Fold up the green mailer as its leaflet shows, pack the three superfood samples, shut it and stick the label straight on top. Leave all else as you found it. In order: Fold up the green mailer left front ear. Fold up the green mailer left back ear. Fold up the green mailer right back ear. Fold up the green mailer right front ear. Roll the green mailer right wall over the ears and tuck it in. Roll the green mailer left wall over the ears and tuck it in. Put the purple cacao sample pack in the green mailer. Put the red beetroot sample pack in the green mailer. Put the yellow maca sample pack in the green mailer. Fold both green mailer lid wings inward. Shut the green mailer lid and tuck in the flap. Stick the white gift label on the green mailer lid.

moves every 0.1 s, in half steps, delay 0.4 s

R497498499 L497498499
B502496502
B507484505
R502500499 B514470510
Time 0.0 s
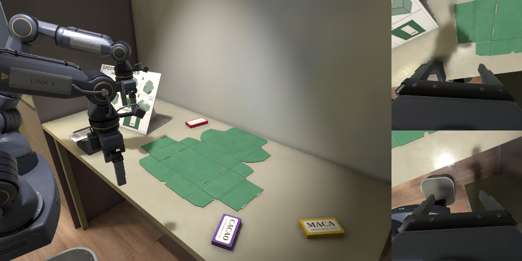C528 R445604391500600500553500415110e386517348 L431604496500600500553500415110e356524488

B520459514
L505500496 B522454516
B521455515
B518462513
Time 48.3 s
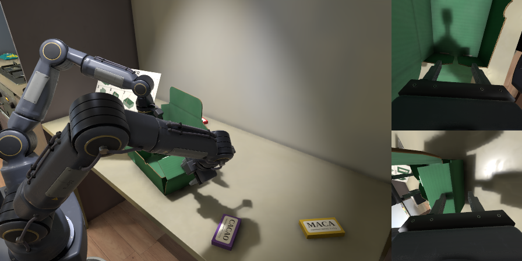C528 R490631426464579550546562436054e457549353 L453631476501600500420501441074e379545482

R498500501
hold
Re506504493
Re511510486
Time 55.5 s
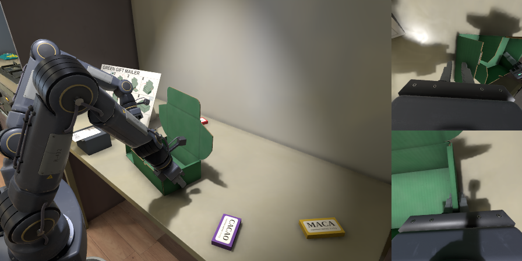C528 R486647430538588529559501419010e441537366 L439639496533583456549445433030e360547497

L537480447
L535486448507500506500
L531492454517500512500
L529492458522500514500
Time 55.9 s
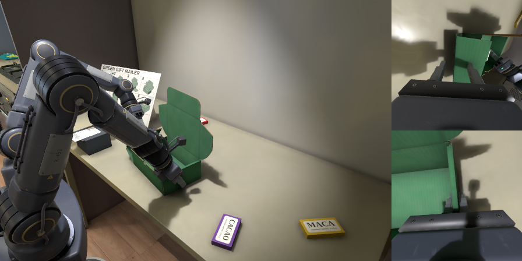C528 R486647430538588528559501419010e441537366 L445633488540574446544433440054e359548498

L527492463522500514500
L516494477513500509500
R509512496
hold
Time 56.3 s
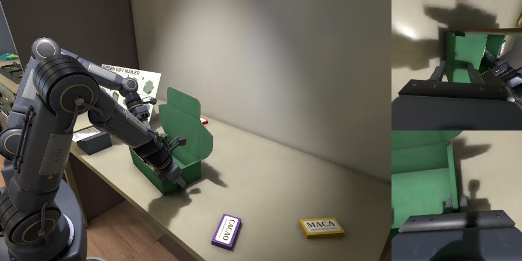C528 R486647430538588528559501419010e441537366 L452631479535580452547440435054e364546494

hold
hold
L500502500501500502500e498508514
Le494514525
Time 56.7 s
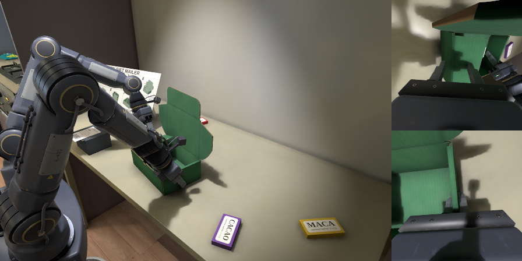C528 R486647430538588528559501419010e441537367 L454630475531585458550448431054e368543488

Le491516527
Le491516527
Re498500519
Le498506510
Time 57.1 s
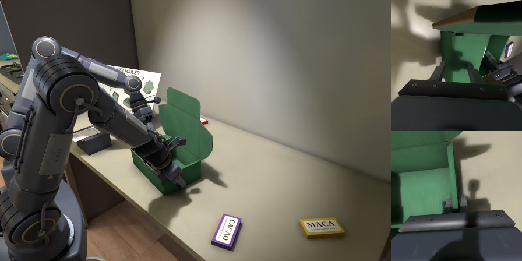C528 R486647430538588528559501419010e441537367 L454630475530586458550448431054e367545491

L501500497
hold
hold
L498506490513498500492
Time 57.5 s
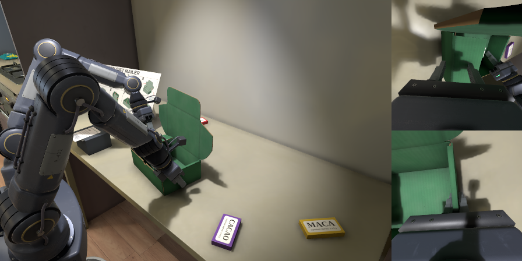C528 R486647430538588528559500419010e441537366 L454630475530586458551448431054e366547495

L496512482529494501500
L497514484542494504500
L499518489549494505500
L498520496552494502493
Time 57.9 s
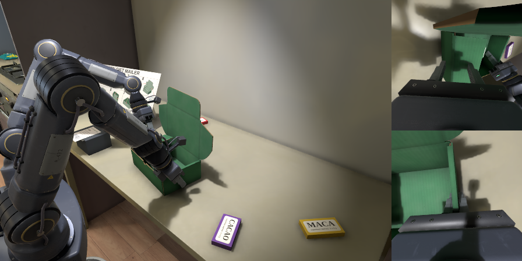C528 R486647430538588528559500419010e441537366 L454630475530586459551449430054e366547495

L496524502550492498491
L497526504543492493500
L498526505533494491490
L494528507529494491500
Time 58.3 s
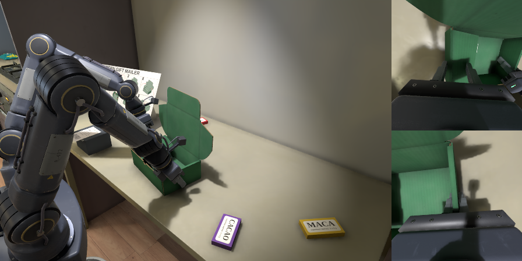C528 R486647430538588528559500419010e441537366 L454633472530595490555474421044e368541484

L495530504523494489490
L490530511515496490500
L490530511507500492490
L491522513504500498489
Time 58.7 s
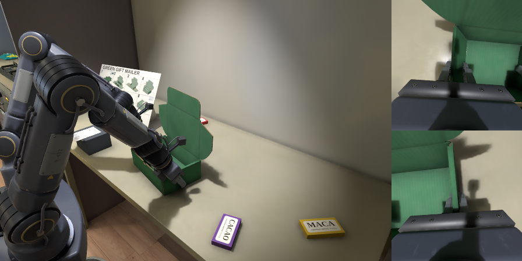C528 R486647430538588528559500419010e441537366 L453639474535592520559496419028e372536470

hold
hold
L495510504498498501500
hold
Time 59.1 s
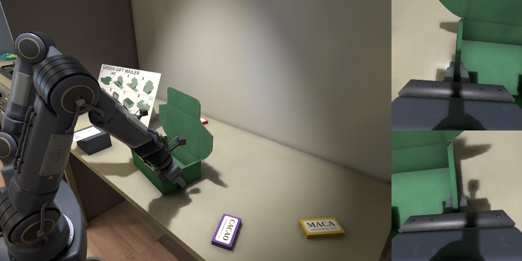C528 R486647430538588528559500419010e441537366 L452643475541586530560500420010e376535460

hold
L495518504
L497526504
L497530504
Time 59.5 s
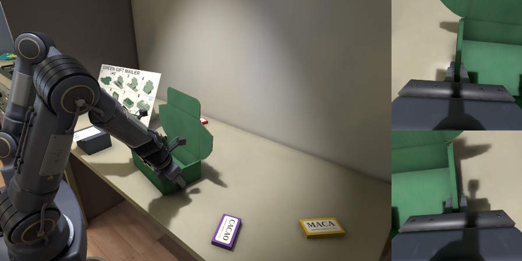C528 R486647430538588528559500419010e441537366 L452643475541586530560500420009e376535459

R509512496504500494508 L497530504499498503505
R509510496 L497532504
L497532504498500501509
L498528505
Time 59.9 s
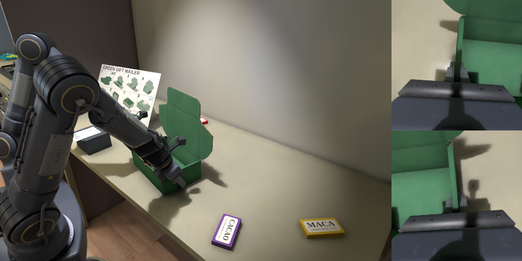C528 R486647430538588528559500419010e441537366 L452645475541586531560500420009e377535458

hold
hold
L502524508506498495500
hold
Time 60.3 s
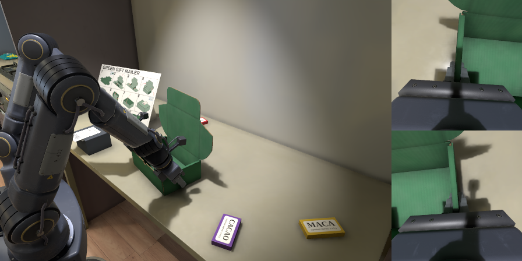C528 R486647430538588528559500419010e441537367 L451647475539588528560499420019e378536461

hold
L501522511
hold
hold
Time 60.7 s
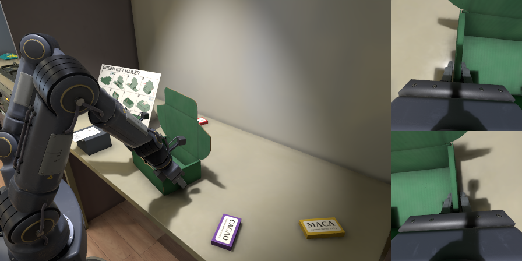C528 R486647430538588528559500419018e441537366 L451647475538589527560498420019e378536462

hold
R508494494504502494522 L499498507511500495522
R505474491 L496472506
R503438492 L496438502
R494412492 L490414494504500494500
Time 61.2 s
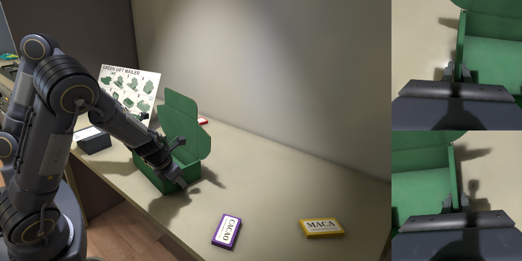C528 R486647430538588528559501419018e441537366 L451647475538589527561498421019e378536462

R492414493 L490416494
R502432490499498498500 L493432503
R523448469493492503500 L479446530
R541456443487484510532 L459456557500500500497
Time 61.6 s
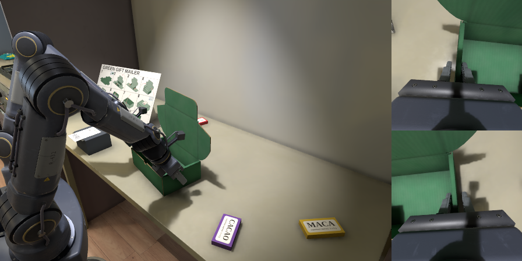C528 R486638428539587529559500419033e437535361 L450638475539587530561500420032e372534461

R553472426485480514500 L445474575501500497500
R556492418483476515500 L441492581503500496500
R559502414481474516500 L449502588503500496500
R560502416480476514500 L465502590503500496500
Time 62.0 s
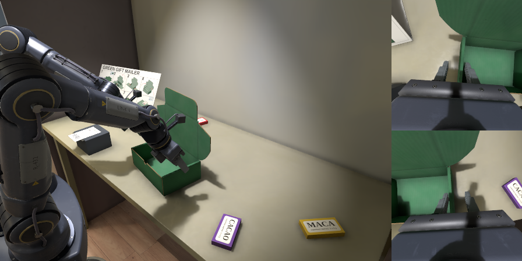C528 R490623421535590527563498423054e430533349 L445623481540587530560500420041e355530466

R561500413478476515500 L505500589504500498497
R561500413478476515500 L545500580503500496500
R561506413481476516500 L571502570503500496497
R556516418481476516500 L578500562505500496500
